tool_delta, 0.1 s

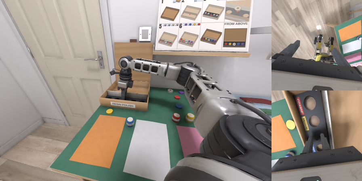R -73 311 466, -13 99 3, 19 0 98, 26. L -367 -10 -32, 0 100 0, 74 0 67, 110. Base. Head -42 30. Camera 369, 0 50 87, 100 0 0

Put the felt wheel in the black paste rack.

R497500471500500503505 B500500500
